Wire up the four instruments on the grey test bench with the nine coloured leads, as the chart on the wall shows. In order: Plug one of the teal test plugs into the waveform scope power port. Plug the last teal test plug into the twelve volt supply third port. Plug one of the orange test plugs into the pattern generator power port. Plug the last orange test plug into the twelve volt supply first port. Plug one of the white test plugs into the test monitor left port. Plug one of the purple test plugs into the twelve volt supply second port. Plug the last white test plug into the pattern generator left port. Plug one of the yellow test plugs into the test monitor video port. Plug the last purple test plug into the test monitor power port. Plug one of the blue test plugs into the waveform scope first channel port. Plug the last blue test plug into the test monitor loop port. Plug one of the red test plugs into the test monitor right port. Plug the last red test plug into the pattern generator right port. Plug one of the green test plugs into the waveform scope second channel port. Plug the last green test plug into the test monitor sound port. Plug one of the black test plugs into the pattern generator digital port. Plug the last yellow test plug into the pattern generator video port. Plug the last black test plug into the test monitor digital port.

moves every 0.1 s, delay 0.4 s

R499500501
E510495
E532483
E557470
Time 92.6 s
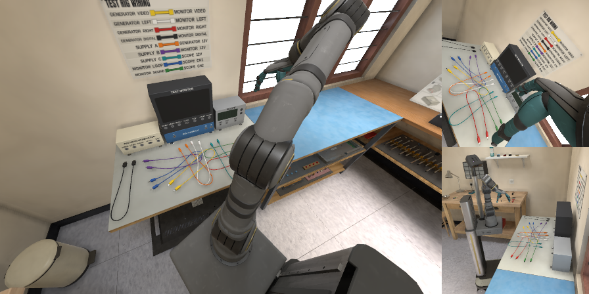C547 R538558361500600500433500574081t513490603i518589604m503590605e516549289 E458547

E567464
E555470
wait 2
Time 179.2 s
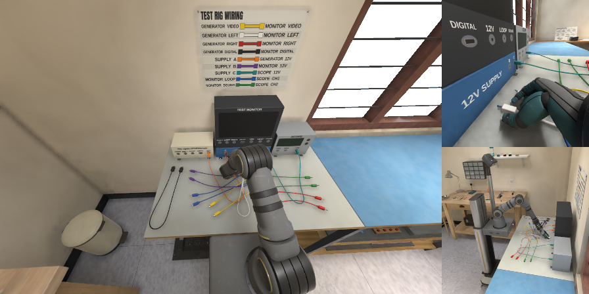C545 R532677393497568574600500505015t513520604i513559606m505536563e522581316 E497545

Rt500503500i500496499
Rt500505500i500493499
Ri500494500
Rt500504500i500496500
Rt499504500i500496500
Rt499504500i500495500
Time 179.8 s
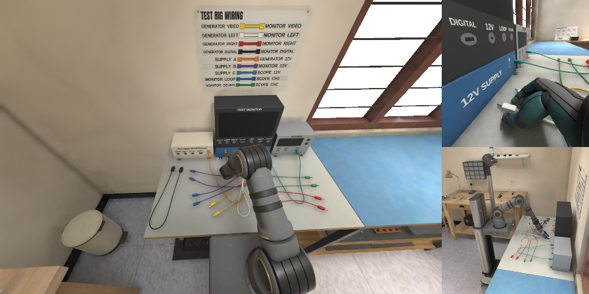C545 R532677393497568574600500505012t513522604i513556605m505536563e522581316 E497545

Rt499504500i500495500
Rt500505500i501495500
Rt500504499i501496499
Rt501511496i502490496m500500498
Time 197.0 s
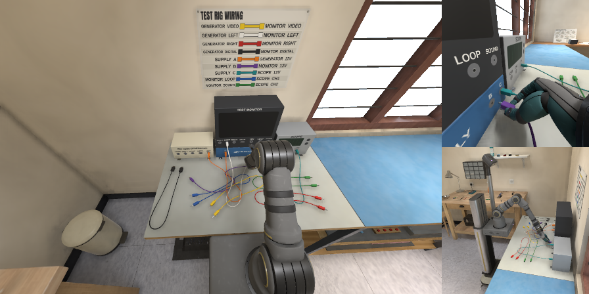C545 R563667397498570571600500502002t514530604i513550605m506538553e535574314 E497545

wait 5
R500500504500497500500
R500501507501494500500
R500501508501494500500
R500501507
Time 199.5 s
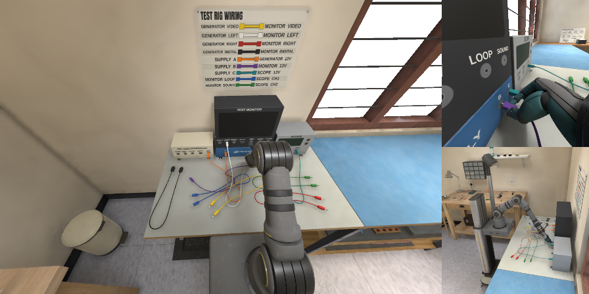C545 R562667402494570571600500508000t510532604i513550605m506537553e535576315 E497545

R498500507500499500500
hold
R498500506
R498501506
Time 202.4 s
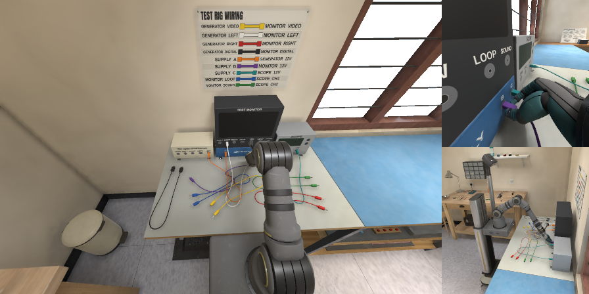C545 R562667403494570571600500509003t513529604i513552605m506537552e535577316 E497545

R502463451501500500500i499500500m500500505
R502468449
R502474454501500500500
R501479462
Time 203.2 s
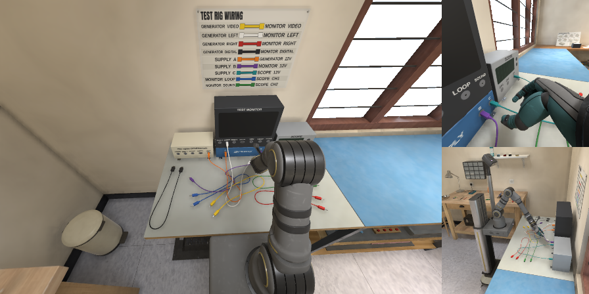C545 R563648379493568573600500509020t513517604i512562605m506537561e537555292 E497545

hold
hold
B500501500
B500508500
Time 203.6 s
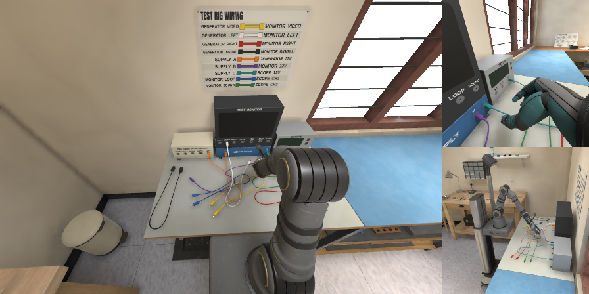C545 R563642373494568573600500509020t513517604i512562605m506537562e537552285 E497545

B501521500
B502536500
B503547500
B504555499
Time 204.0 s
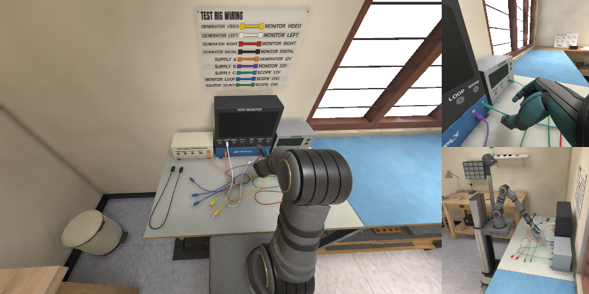C545 R563642373494568573600500509020t513517604i512562605m506537562e536552285 E497545

B504558499
B503556500
B503550500
B503540500
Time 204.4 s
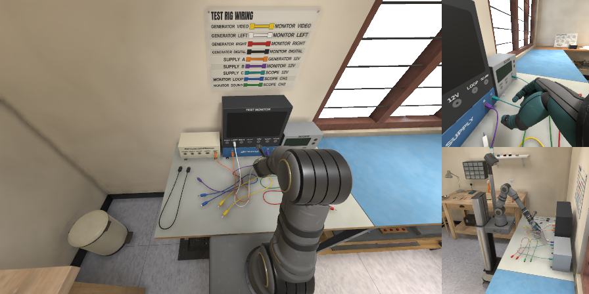C545 R563642373494568573600500509020t513517604i512562605m506537562e533552285 E497545

B502527500
B501513500
hold
hold
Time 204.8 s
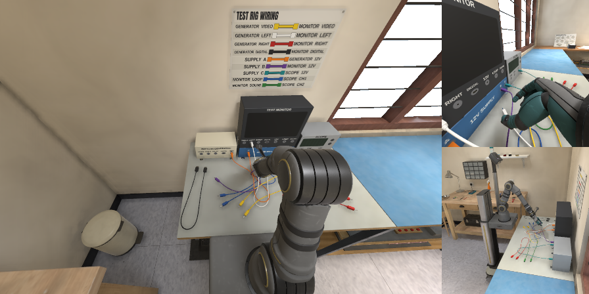C545 R563642373494568573600500509020t513517604i512562605m506537562e536552285 E497545

hold
hold
R507502503500505500500
R516506506500510500500
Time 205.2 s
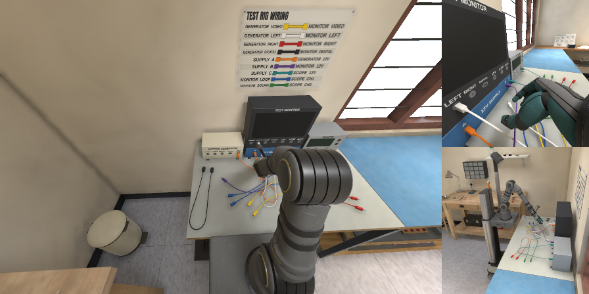C545 R563642373494568573600500509020t513517604i512562605m506537562e537552285 E497545

R527517511500516500500
R535528514500521500500
R537534515500523500500
R535535515500522500500
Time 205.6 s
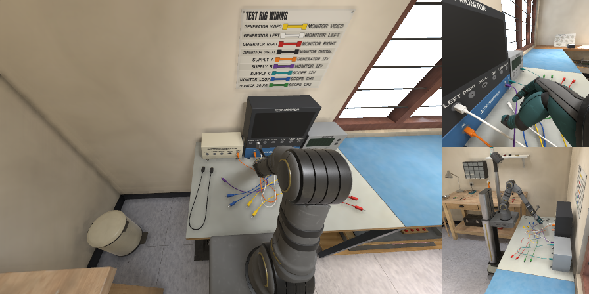C545 R564643374496568573600500506020t513517604i512562605m506537562e537553287 E497545

R527532514500517500500
R519529513500511500500
R511524512
R507519511
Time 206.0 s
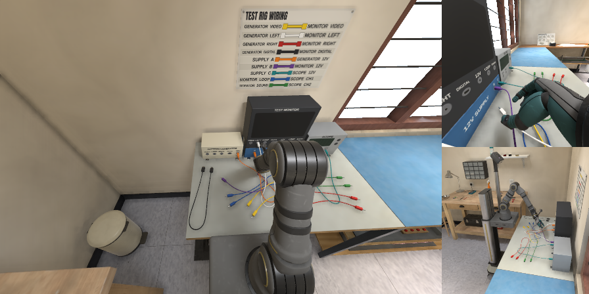C545 R576652378513568572598500482020t513517604i512562605m506537562e537562301 E497545

R503512507
hold
hold
hold
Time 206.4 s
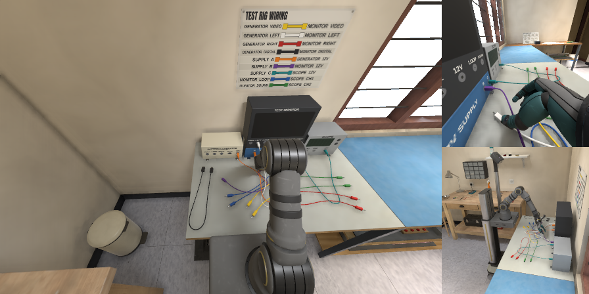C545 R583662383522568570595500469020t513517604i512562605m506537562e538570310 E497545

hold
hold
R505505507499503500500t500502500i501498500
R509510514498506501500t500509499i501491499m500500499
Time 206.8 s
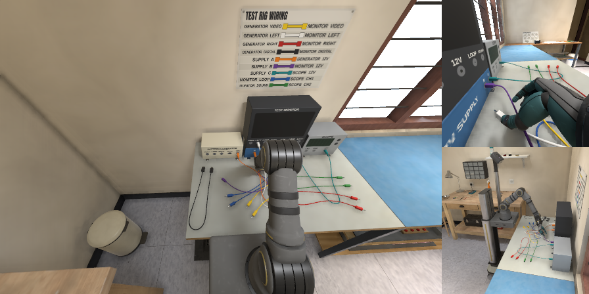C545 R583664384522568570595500469020t513517604i512562605m506537562e538571312 E497545

R511515518497508501500t500502500i501498500m499500500
R511517518496508501500t500510498i501491498m500500498
R508518514497506501500t499497501i499503501m500500501
R506517509498504501500
R503517504t500495501i499505501
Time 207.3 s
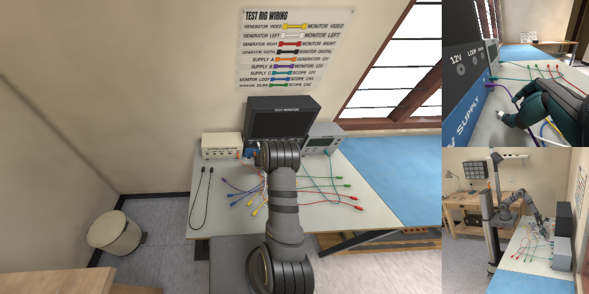C545 R586667387526570567593500464012t513522604i513557605m505537562e539576315 E497545

R501515502
R500512501
R500508500
hold
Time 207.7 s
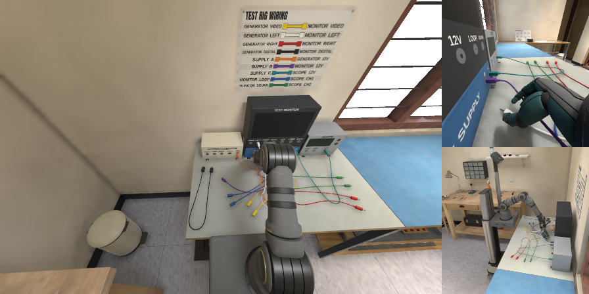C545 R588673391529572563591500459015t512520605i513559606m506537563e541583319 E497545

hold
R500501500
Ri500501500
hold
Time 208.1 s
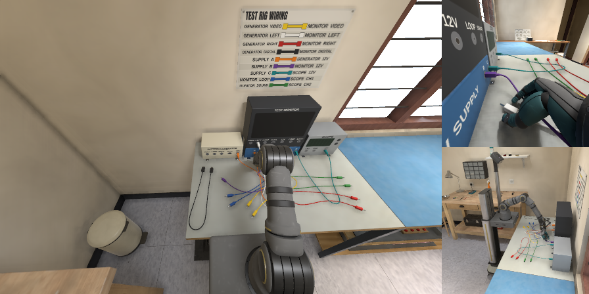C545 R588676391529572563591500459016t513519605i513559605m505537563e541585320 E497545

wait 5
R499500498t500505500i500495500
hold
R499499498t500505500i500495500
Rt500504500i500494500
Rt500504500i500495500
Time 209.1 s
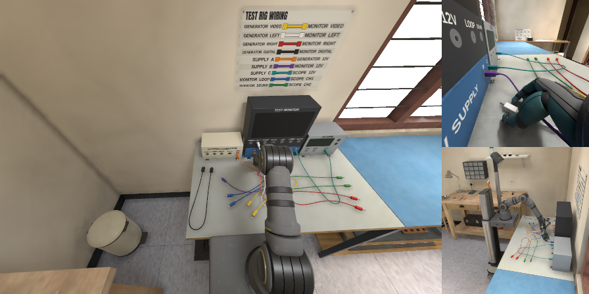C545 R588677391529572563591500459016t513519605i513560605m505537563e541586321 E497545

R500498500t500504500i501494500
R500487500t500505500i501494500
R500475499501498499500t500505500i501494500
R500468498506492497500t500506498i500493498m500500499
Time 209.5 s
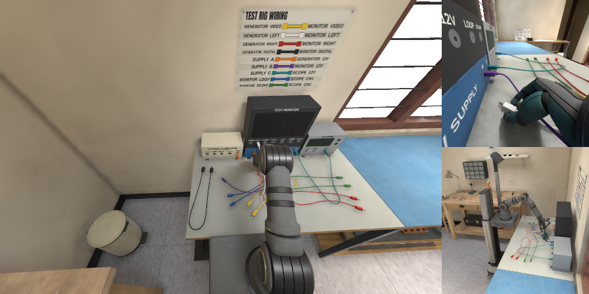C545 R588676391529572563591500459007t513525605i513553606m505537563e541585320 E497545

R500468496512485496500t501514495i502485494m500500497
R500471495516480496500t502521492i504479491
R500474494517477496500t502522492i504479491m500500497
R500477495515479497500m500500497
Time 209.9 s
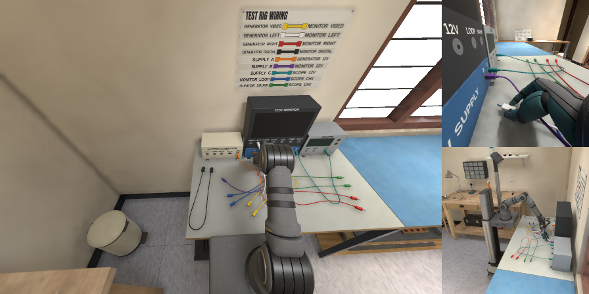C545 R587671391528571564592500460002t513528605i514549607m505537563e540580318 E497545

R499478496513482499500
R498478498509488500500m500500497
R499480499
R499486500
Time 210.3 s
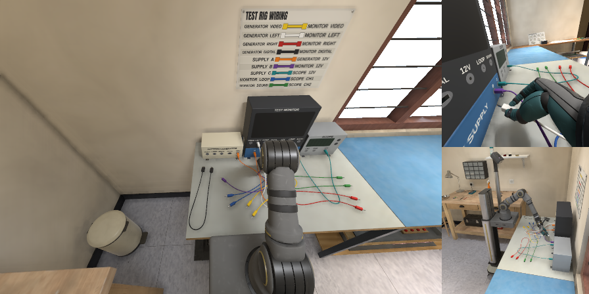C545 R587661390515557581598499482001t512529605i513548606m506537559e539572312 E497545

Rt503520492m500500498
hold
R501499501
Rm500500498
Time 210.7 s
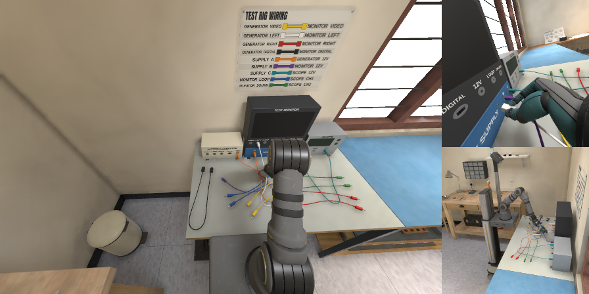C545 R586653389504548587600500496000t512530605i513548606m506537556e541568308 E497545

hold
hold
hold
hold
R498482500
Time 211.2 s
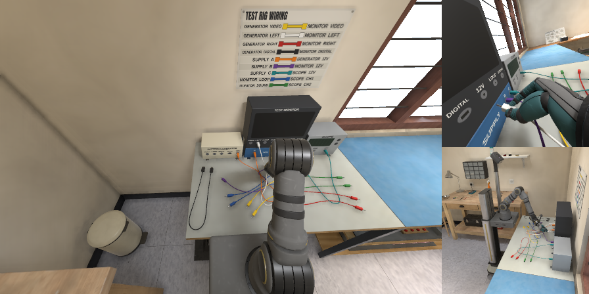C545 R586652389504548587600500496001t512530605i513548606m506537553e541567308 E497545

R494465499
R483453499499500500500
R470454498497500500500
R454465498495499500500
R441479497494499500500
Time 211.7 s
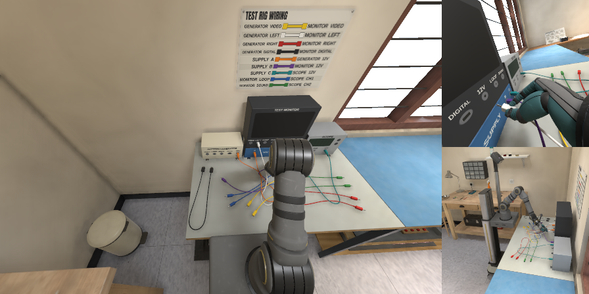C545 R586647389504548588600500496001t512530605i513548606m506537553e540564305 E497545

R434490497493499501500
R431494497493499501500
R431496497492499500500
R431497496492498500500
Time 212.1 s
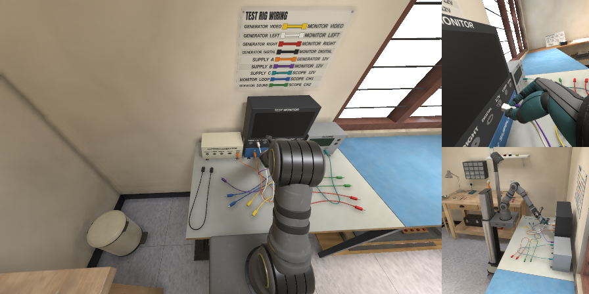C545 R572634388503552585600500496001t512530605i513548606m506537553e535557294 E497545

R431499496492498500500
R431502496493499501500
R431507497493499501500
R433513497492499500500
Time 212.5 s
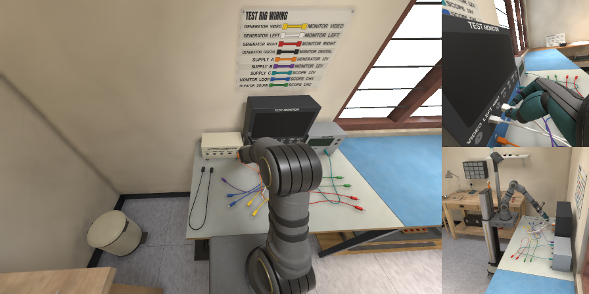C545 R548633387502559580600499498001t512530605i513548606m506537553e529555291 E497545

R436522497493498500500
R440531497493498500500
R445540497494499500500
R450545497495499500500
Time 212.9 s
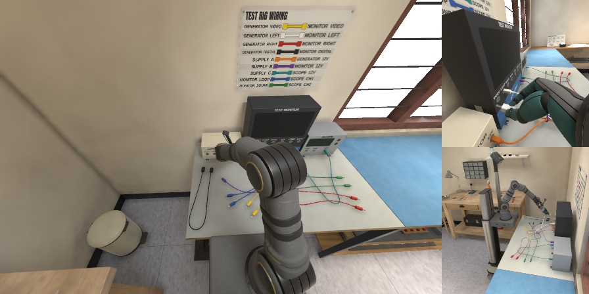C545 R524635386501566575600500499000t512530605i513548606m506537553e523558293 E497545

R455547499495499501500
R460546501496499501500
R469540507497499501500
R480533513498499500500t506520492
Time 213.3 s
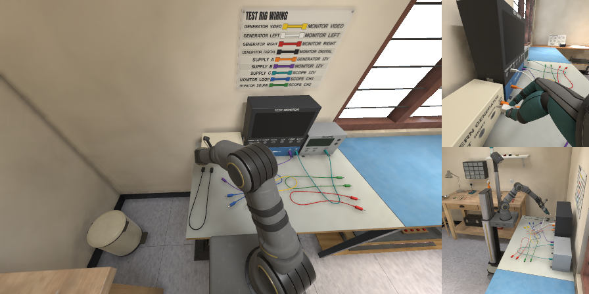C545 R503648384500572570600499500000t511530604i513548606m506537553e514567301 E497545

R490524517
R496517518
R500510513
Rt508519493
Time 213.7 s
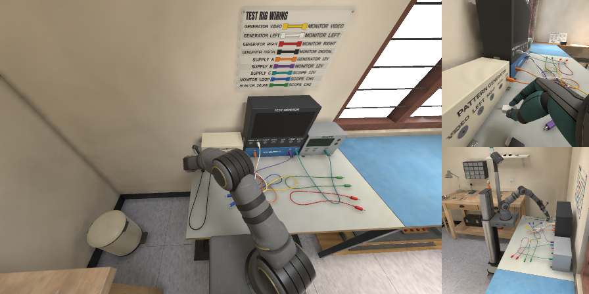C545 R492662386499575567600500501000t510530604i513548606m506537553e506580308 E497545

hold
hold
hold
hold
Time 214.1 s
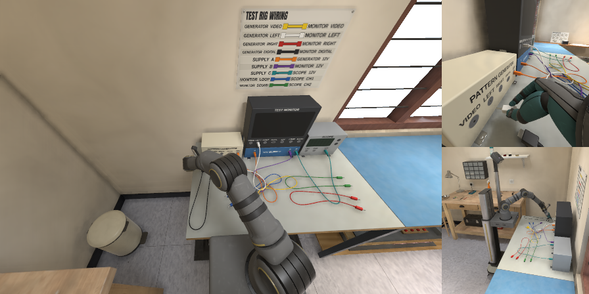C545 R490667391499575566600499502000t510530604i513548606m506537553e505586311 E497545

hold
hold
hold
hold
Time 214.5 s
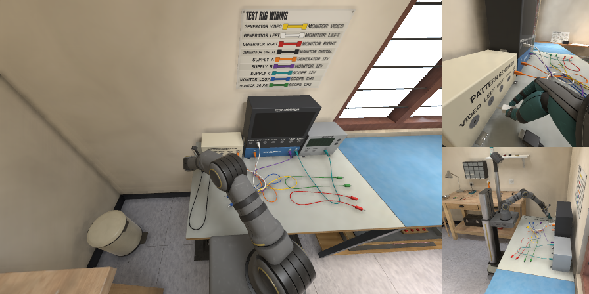C545 R491667391499575566600500502000t512530605i513548606m506537553e505585311 E497545

hold
hold
hold
hold
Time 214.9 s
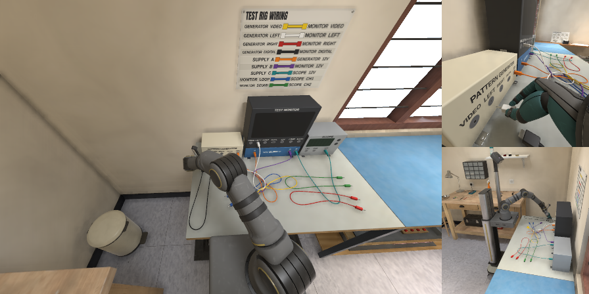C545 R491667391499575566600500502000t512530605i513548606m506537553e505585311 E497545

hold
hold
hold
hold
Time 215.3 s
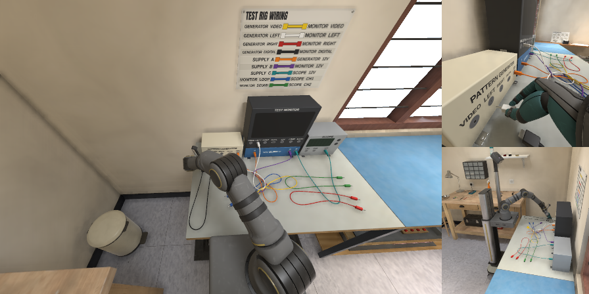C545 R491667391499575566600500502000t512530605i513548606m506537553e505585311 E497545

hold
hold
hold
hold
hold
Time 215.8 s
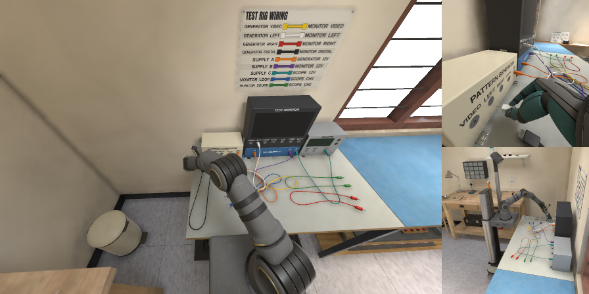C545 R491667391499575566600500502000t513530605i513548606m506537553e505585311 E497545

hold
hold
hold
hold
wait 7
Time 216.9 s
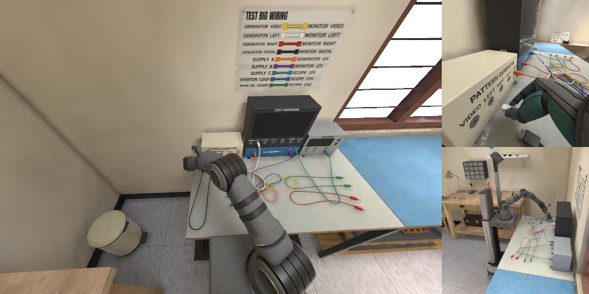C545 R491667391499575566600500502000t513530605i513548606m506537553e505585311 E497545

hold
hold
hold
hold
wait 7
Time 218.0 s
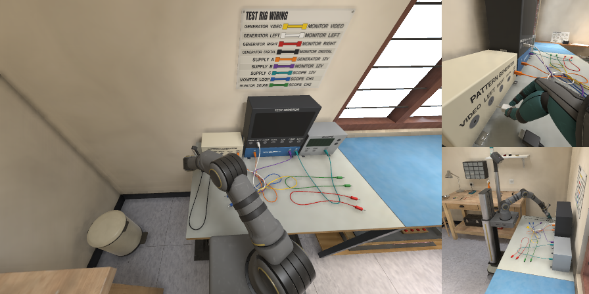C545 R491667391499575566600500502000t513530605i513548606m506537553e505585311 E497545

hold
hold
hold
hold
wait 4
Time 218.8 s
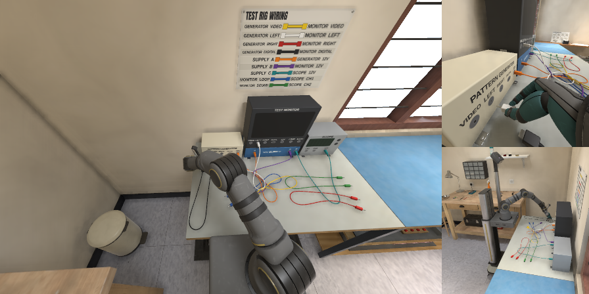C545 R491667391499575566600500502000t513530605i513548606m506537553e505585311 E497545

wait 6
Rt503519492i504478490
hold
hold
hold
hold
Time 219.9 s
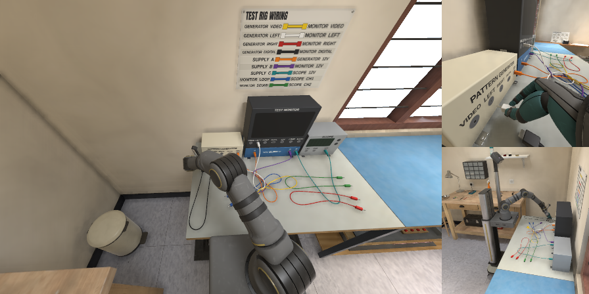C545 R491667391499575566600500502000t513530605i513548606m506537553e505585311 E497545

hold
R501498502501502500500
R502497504501503500500
R502497506502503500500
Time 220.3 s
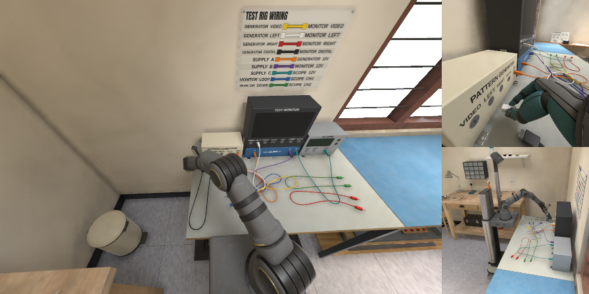C545 R491667391499575566600500502000t512530604i514549606m506537553e505585311 E497545

R502497507501503500500
R501498506
R500499506
R500499507
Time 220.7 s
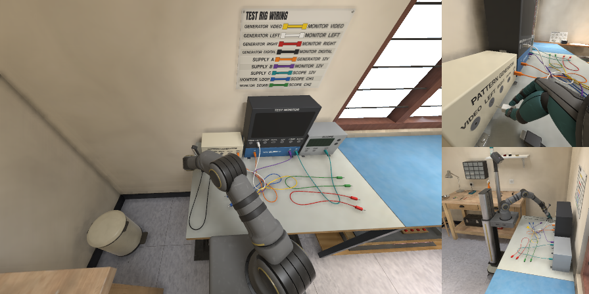C545 R491666392501574567600500499000t512530604i514549606m506537553e505586311 E497545

R500499508
R500500506
R500500505t506518493
hold
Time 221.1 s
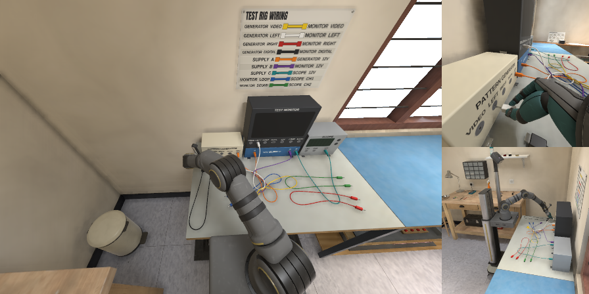C545 R491666394502574567600499498000t512530604i514549606m506537553e504588312 E497545

hold
hold
hold
hold
